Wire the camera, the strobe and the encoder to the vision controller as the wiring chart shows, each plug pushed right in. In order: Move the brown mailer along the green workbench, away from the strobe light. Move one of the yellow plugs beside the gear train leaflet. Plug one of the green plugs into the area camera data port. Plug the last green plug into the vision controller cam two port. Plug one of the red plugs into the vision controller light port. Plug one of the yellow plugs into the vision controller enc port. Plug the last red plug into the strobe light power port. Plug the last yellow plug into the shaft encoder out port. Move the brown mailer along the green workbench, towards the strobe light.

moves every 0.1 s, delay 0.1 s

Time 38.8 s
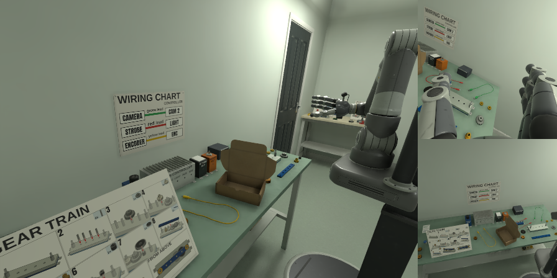C518 R664543546411507545541467585152t500408676i530590678m500590678r470590678e690466457

hold
B500500502
B500500509
B500500519
B500500528
R499500500 B500500536
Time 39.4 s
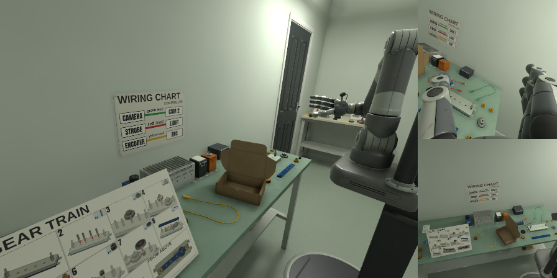C518 R659543544409507541537467587152t500408676i530590678m500590678r470590678e689466457

B500500544
B500500551
B500500558
B500500564
B500500570
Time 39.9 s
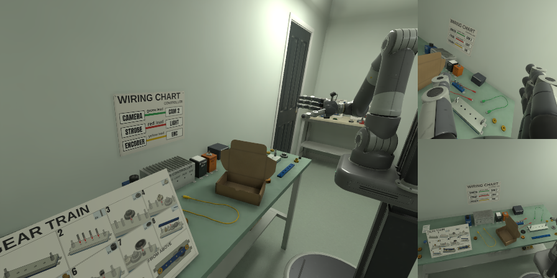C518 R638543535403507522518467593152t500408676i530590678m500590678r470590678e685466455

R499500499 B500500574
B500500577
B500500579
B500500580
B500500580
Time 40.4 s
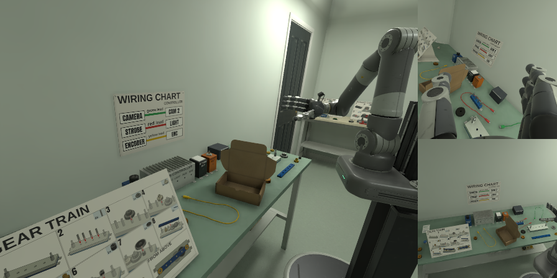C518 R612543514401507492490467594152t500408676i530590678m500590678r470590678e680466452

B500500580
B500500578
B500500575
B500500571
B500500566
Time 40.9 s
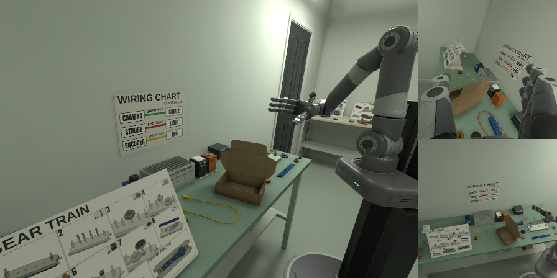C518 R593543487407507464464467587152t500408676i530590678m500590678r470590678e677466447

B500500560
B500500553
R500500501 B500500547
B500500539
B500500531
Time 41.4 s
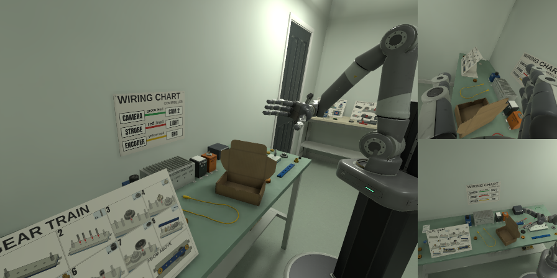C518 R586543466416507446447467578152t500408676i530590678m500590678r470590678e676466444

R501500501 B500500522
B500500513
hold
hold
R495508489506496499500t500501500i500499500m500499500r500499500 B500500500
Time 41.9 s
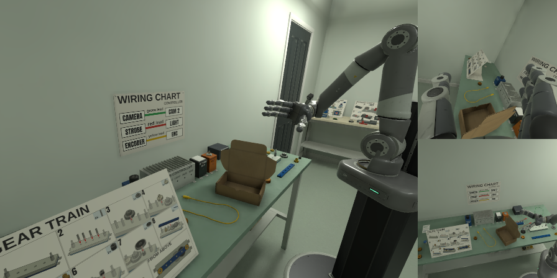C518 R585543461419507442444467576152t500408676i530590678m500590678r470590678e675466443

R490516477513493498500t500510500i500490500m500490500r500490500
R487522470516491498500t500512500i500488500m500488500r500488500
R488525468519490498500t500511499i500489499m500489499r500489499
R487528469521489498500t500508499i500490499m500490499r500490499
R487529469523489499500t500507500i500489500m500489500r500489500
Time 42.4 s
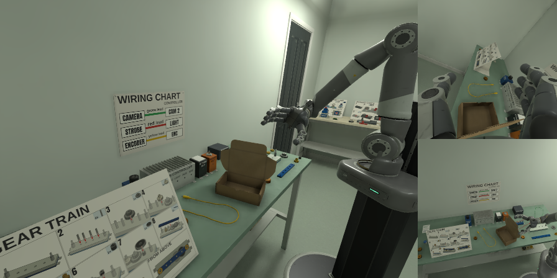C518 R579556446430528434431448551131t500421676i530576678m500576678r470576678e675466440

R488531470524488500500t500506500i500488500m500488500r500488500
R489533473526488500500t500507500i500488500m500488500r500488500
R488534477527489501500t500507499i500488500m500488500r500488500
R487534479528489502500t500508499i500488500m500488500r500488500
R487533483528489502500t500509499i500488500m500488500r500488500
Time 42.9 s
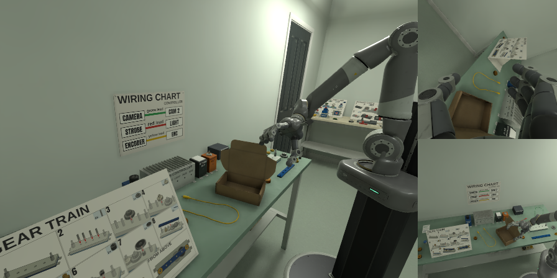C518 R572575431444557441427432504104t500431676i530558678m500558678r470558678e673466438

R487533487528489502500t500510500i500488500m500488500r500488500
R487532492528490503500t500510500i500488500m500488500r500488500
R486530495528491504500t500511500i500488500m500488500r500488500
R487528498528491504500t500511500i500488500m500488500r500488500
R488527502528491503500t500511500i500488500m500488500r500488500
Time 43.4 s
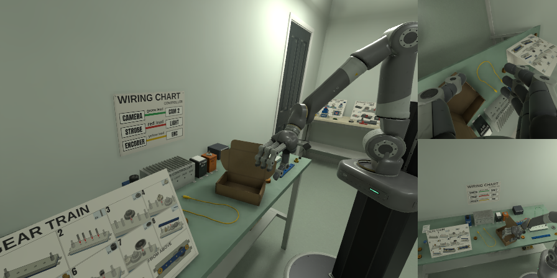C518 R565593427449579465435438455073t500444676i530540678m500540678r470540678e667467439

R488525505527492503500t500512500i500495500m500495500r500495500
R489522507525493503500t500512500i500495500m500495500r500495500
R493514506518496502500t500512500i500496500m500496500r500496500
R496507504510498501500t500512500
R498504503507499501500t500501500i500499500m500499500r500499500
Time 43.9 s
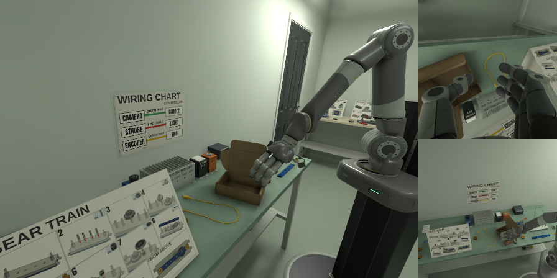C518 R560602430448584489444456429050t500459676i530532678m500532678r470532678e660468439

R498505503507499500500t500507498i500495499m500495499r500495499
R497505503506498500500t500505500i500499500m500499500r500499500
R497504502506498500500t500507499i500497500m500497500r500497500
R498505504506499500500t500501501i500502501m500502501r500502501
R498505503506499500500t500502500i500499500m500499500r500499500e494502486
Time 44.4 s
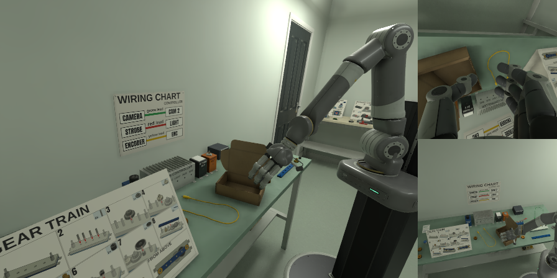C518 R558605432447585498448465422039t500467675i530529678m500529678r470529678e656469435

R498505503507499500500t500500501i500502500m500502500r500502500e493502484
R498505504508498501500e493502483
R498505504508498501500e493503485
R498506505508498500500
R497506504508498500500
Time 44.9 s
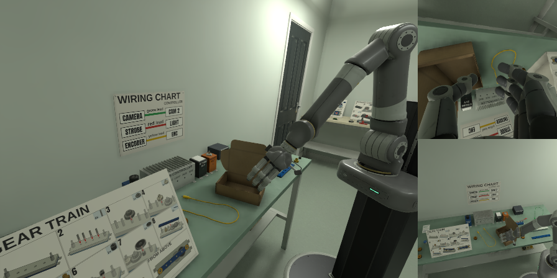C518 R557608434446584507451475417040t500467676i530530678m500530678r470530678e653470427

R497507505509498500500
R497509509513497500500
R496509510516496500500e486507481
R497508510515496500500e487507484
R499505509511497500500
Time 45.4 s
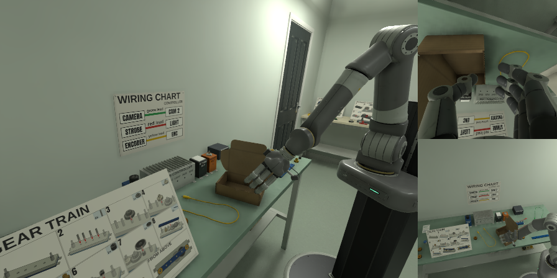C518 R555612439445580523456496410041t500467676i530531678m500531678r470531678e646473417

R500502503
hold
hold
R498512501501500500500
R496523501
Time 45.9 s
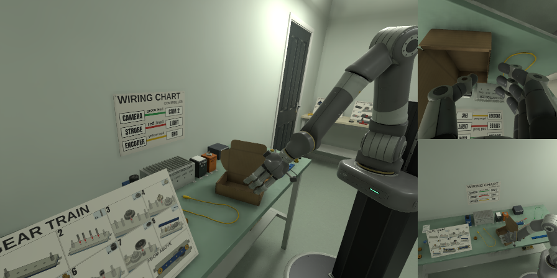C518 R555614440444579526457500410041t500467676i530531678m500531678r470531678e643475415

R493530502
R493531502
R493527503
R493520503
R495510502
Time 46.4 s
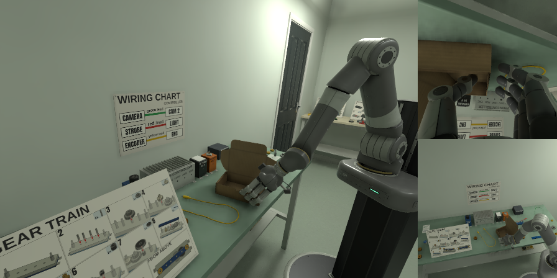C518 R551629441445579527457501410041t500467676i530531678m500531678r470531678e627484415

hold
hold
hold
hold
Rt500506500i500495500m500495500r500495500
hold
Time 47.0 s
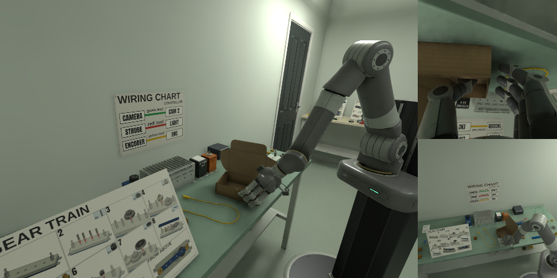C518 R550630441445579527457501410040t500467676i530531678m500531678r470531678e626484416

Ri500495500m500495500r500495500
Rt500506500i500495500m500495500r500495500
Rt500506500i500495500m500495500r500495500
Rt500506500i500495500m500495500r500495500
Rt500506500i500495500m500495500r500495500
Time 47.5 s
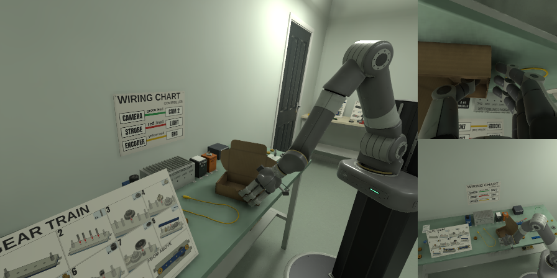C518 R550630441445579527457501410024t500476676i530523678m500523678r470523678e626484416

Rt500506500i500495500m500495500r500495500
Rt500505500i500495500m500495500r500495500
Rt500506500i500495500m500495500r500495500
Rt500505500i500495500m500495500r500495500
Rt500505500i500495500m500495500r500495500
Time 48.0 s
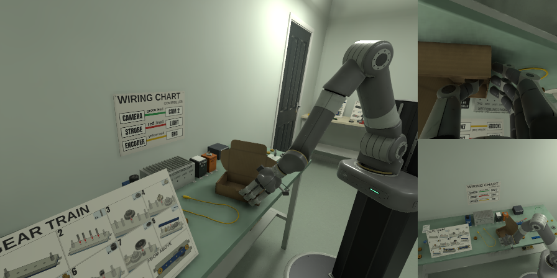C518 R550630441445579527457501410009t500483676i530516678m500516678r470516678e626484416

Rt500506500i500495500m500495500r500495500
Rt500505500i500495500m500495500r500495500
Rt500505500i500495500m500495500r500495500
Rt500504498i500498499m500498499r500498499
Rt500512494i500495497m500495497r500495497
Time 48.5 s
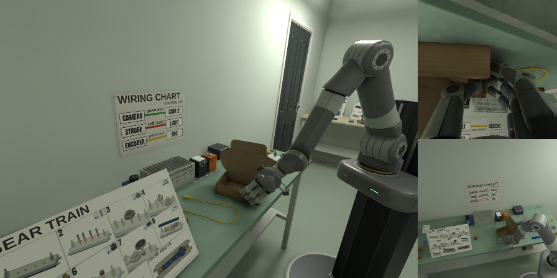C518 R550630441445579527457501410000t500488677i530511679m500511679r470511679e626484416

Rt500519490i500491495m500491495r500491495
Rt500520489i500490495m500490495r500490495
Rt500519490i500489496m500489496r500490496
hold
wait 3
R500493500
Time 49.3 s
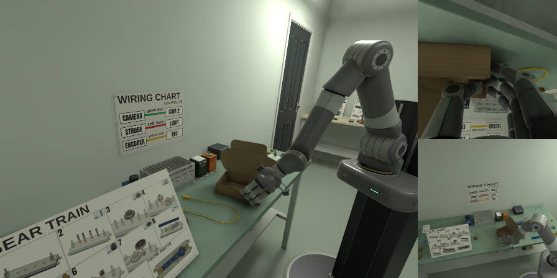C518 R550630441445579526457500410000t500489675i530510678m500510678r470510678e626484416

R500482500
R499471500500497500500
R495462500499492499500
R491457501499487499500
R488456500500483499500
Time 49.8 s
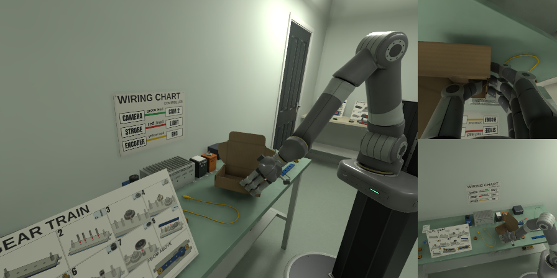C518 R548613441442580519468499405000t500489675i530510678m500510678r470510678e641475421

R489461500500484499500
R491469499500487500500
R492475500500490501500
R494477500500491501500
R494477500500491501500
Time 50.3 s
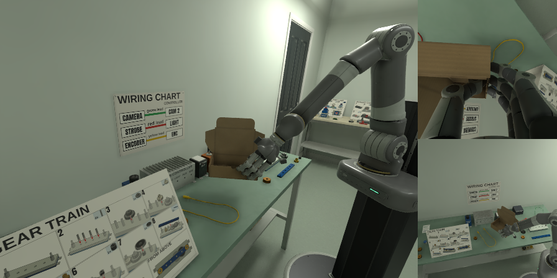C518 R544598441440580506490500401000t500489675i530510678m500510678r470510678e651470430

R494477500500491501500
R494480500500492501500e511498509
R496488499500495501500
hold
hold
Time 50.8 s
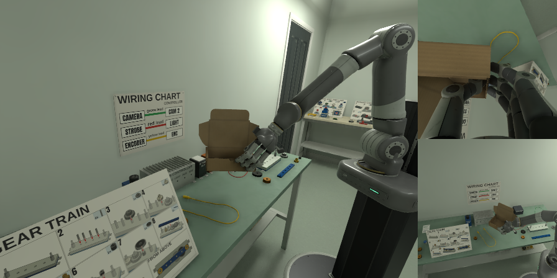C518 R541589440438579498503500400000t500489675i530510678m500510678r470510678e658468436

hold
B501500500
B508500500
B521500500
B534500500
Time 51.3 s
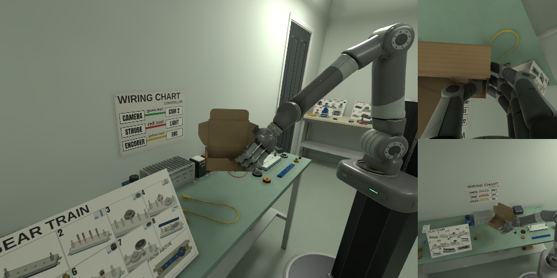C518 R538588439438578498503500400000t500489675i530510678m500510678r470510678e654468436

B545500500
B553500500
B559500500
R499500500 B561500500
B559500500
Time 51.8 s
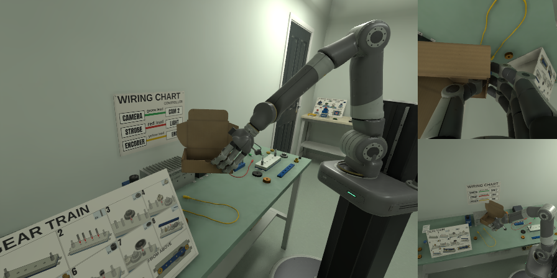C518 R512588433438579498503500400000t500489675i530510678m500510678r470510678e632468431

B554500499
B546500499
B535500500
B523500500
hold
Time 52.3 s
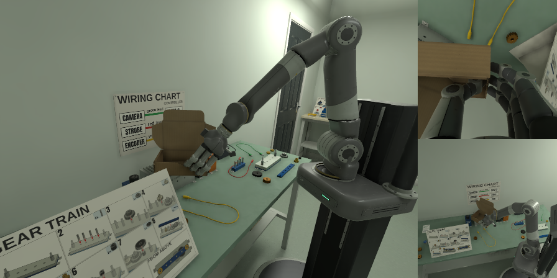C518 R486589428439579498503500400000t500489675i530510678m500510678r470510678e603468424

hold
hold
hold
hold
hold
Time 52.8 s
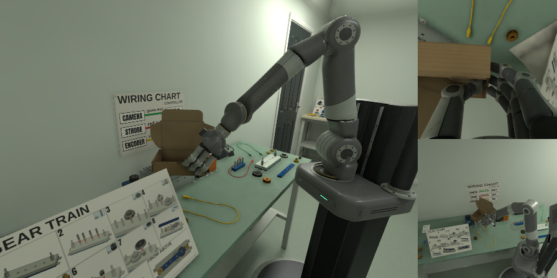C518 R486589428438579498502500400000t500489675i530510678m500510678r470510678e603468424

hold
R487500498500497500500
R472500496500495499500
R460500495501493498500
R453499492501490499500
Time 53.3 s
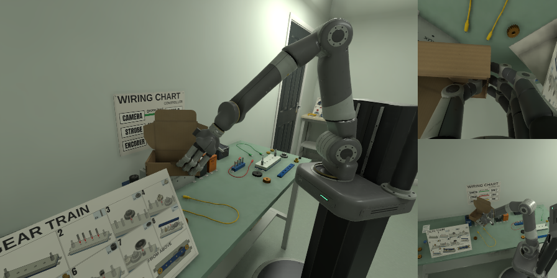C518 R476589426440580494509500400000t500489675i530510678m500510678r470510678e594471425

R451498492500490499500
R450498493500490499500
R450499490500490500500
R451500487500490501500
R452500485500490501500e463524501
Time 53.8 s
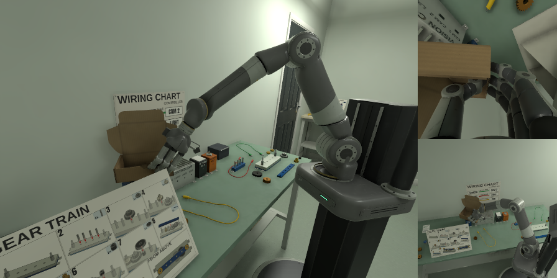C518 R449588420444581483528500404000t500489675i530510678m500510678r470510678e572482428

R454501482500490501500
R455502476500489501500
R457503474500489501500
R460505471499490502500
R462506468499490502500
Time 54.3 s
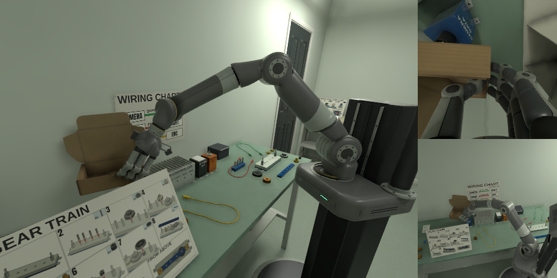C518 R425590406449581472547499412000t500489675i530510678m500510678r470510678e553498426

R463505466499490502500t500518491i500488495m500489495
R464506466499491503500
R467511470499492503500
R470514472499492503500
R476523477499493502500
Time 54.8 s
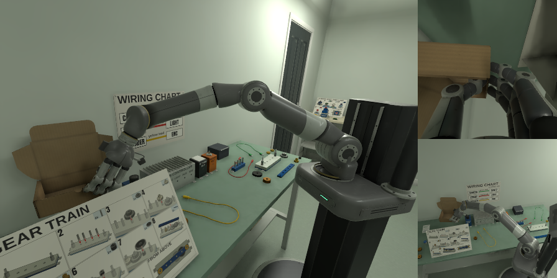C518 R407596389453580463562500421000t500489676i530510678m500510678r470510678e537523421

R482536483499495502500
R489545490
R495548497
R499544500
R500539501
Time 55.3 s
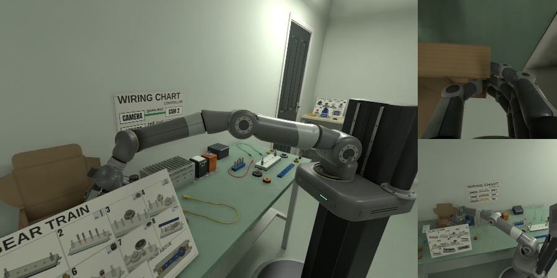C518 R402616383454579460565500424000t500489676i530510678m500510678r470510678e531541419

R499530501500500501500
R500522500
R500513500
hold
hold
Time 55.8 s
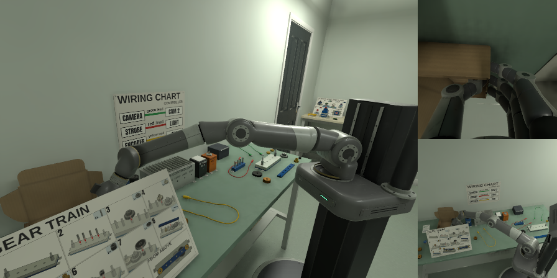C518 R402629383454579460565500424000t500489675i530510678m500510678r470510678e529550420

Rt500515492i500494498r500494498
Rt500512495i500496499m500495498r500499500
Rt500490505i500530508m500517505r500528508
Rt500452509i500577501m500539508r500576502
Rt500430504i500603483m500569502r500599486
Rt500433498i500578478m500555499r500578479
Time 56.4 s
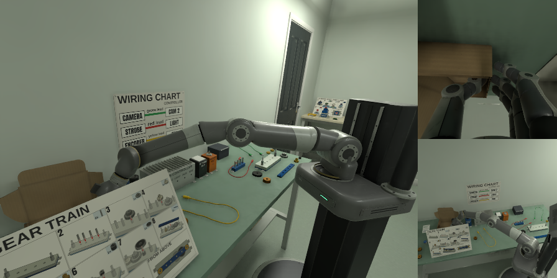C518 R402629383453579460565500424042t500469683i530556686m500534685r470555687e529549420

Rt500458494i500541480m500538494r500543480
Rt500476493i500516489m500522494r500517489
Rt500486495i500512490r500513490
Ri500509493m500506497r500509492
R504494503t500503498i500506495m500492499
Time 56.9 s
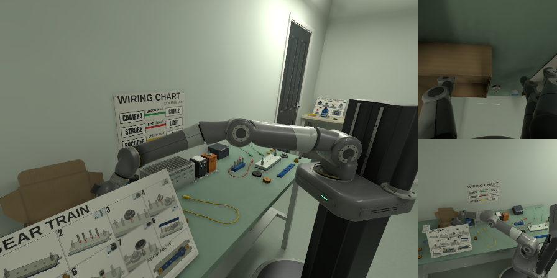C518 R402629383453579460565500424152t500412678i530621660m500589679r470620661e529549420

R510485508t500509499m500489500e505470505
R516472514t500510499m500489500
R520464518501502500500t500509499m500490499
R522460522503505500500t500507499m500490499
R522460523505509500500t500507500m500489500
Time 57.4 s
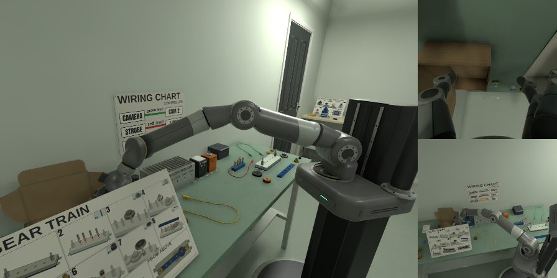C518 R409617390452579462563502423128t500422676i530625657m500573678r470624657e536524425

R521461525507513501500t500507500m500488500
R521463526507515502500t500507500m500488500
R526469529506515501500t500508500m500488500
R531477532504515499500t500508500m500488500
R535487533501515498500t500508500m500488499
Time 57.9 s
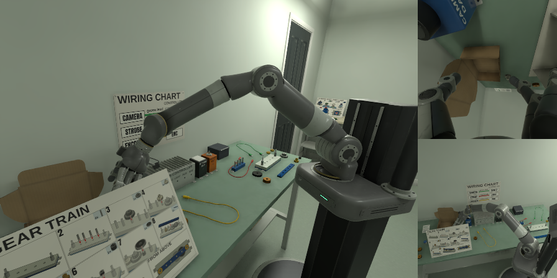C518 R422598405442580483542512410101t500432676i530625657m500556678r470625657e553498419

R538496532499513497500t500509500m500488494e526474495
R539502533498512496500t500510500m500488488e523478498
R539504532497512495500t500510500m500487484
R539507530497512493500t500510500m500489488
R539512529496512491500t500509499m500490493
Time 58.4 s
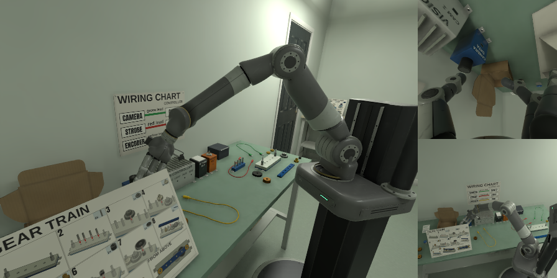C518 R443597424444583494520506402068t500444676i530625657m500535664r470625657e565486420

R538518527496512488500t500511493m500491498
R537522525496512486500t500511488m500494499
R535527522496512483500t500512484m500495500
R533530519496512480500t500512487
R531533518497512479500t500510492e478519491
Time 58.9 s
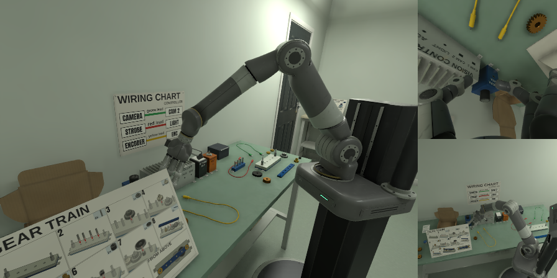C518 R464608438465594498497497400040t500461663i530625657m500525660r470625657e565487420

R531534518498512479500t500507497
R528530515499511481500t500506500
R522524513500509484500t500505501
R513516508500506489500t500504500m500498499
R505507503t500504499i500497503m500496498r500497503
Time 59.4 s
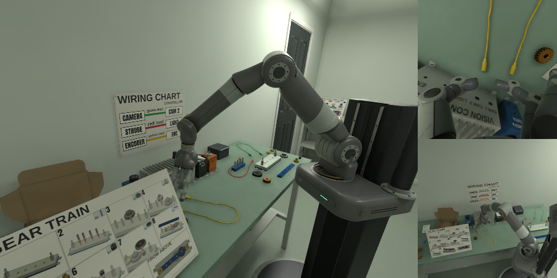C518 R479624446497600499477498403029t500472658i530625657m500524660r470625657e554497418

Rt500500499i500500501m500499499r500500501
R501500500t500502499i500497503m500497499r500497503
Rt500501500i500501499m500502501r500501499
hold
Rr500503497
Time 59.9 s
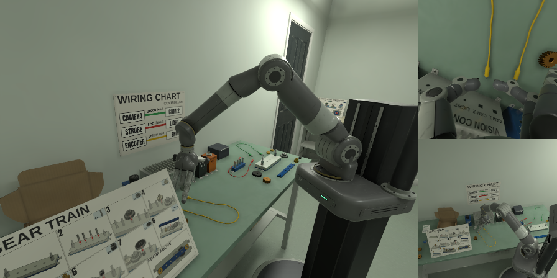C518 R479625447499600499476499403024t500474657i530623659m500521659r470622660e554497418

R501507499500501500500i500502498r500504497
R502517499500503500500
R502526499500503500500r500502498
R502530498500503500500i500503497r500501499
R502527499500503500500
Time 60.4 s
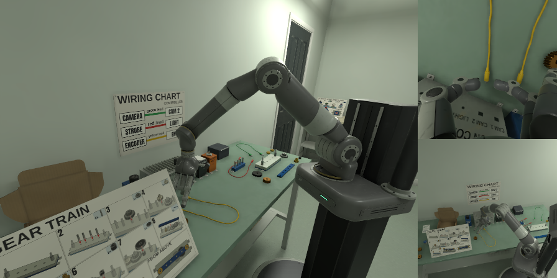C518 R480633446500600499472499404025t500474657i530622659m500523660r470625657e550502418

R501520499
R500512500
R500505500
hold
Rt500500501
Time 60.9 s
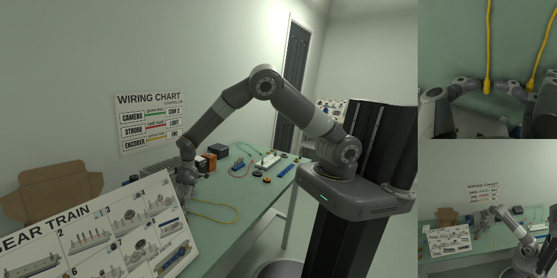C518 R480641446500600499470499405025t500475657i530622659m500523660r470625657e547505418

Ri500502498m500500501
Rt500505500m500495500
Rt500505500m500495500
Rm500495500
Rt500503500m500495500
Rt500503500m500495500
Rm500495500
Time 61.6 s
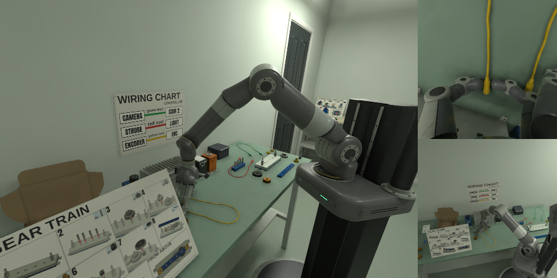C518 R480641446500600499470499405014t500479658i530621660m500517660r470625657e548505418

Rt500503500m500495500
Rt500504500m500495500
Rt500501499m500497498r500499501
Rt500505497i500499500m500490494r500494505
R500494500t500509494i500496503m500483489r500493506
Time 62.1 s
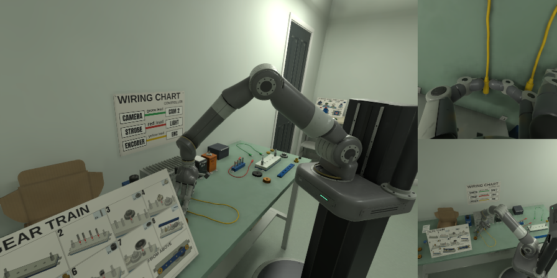C518 R480641446500600499470499405008t500482658i530621660m500513660r470624657e548505418

R500483500t500511494i500493505m500482489r500493506
R500475500t500512494i500494504m500482490r500492506e510488494
R500474500i500496503r500492506
R500481500t500512494r500492506
Ri500501499m500482489r500492505
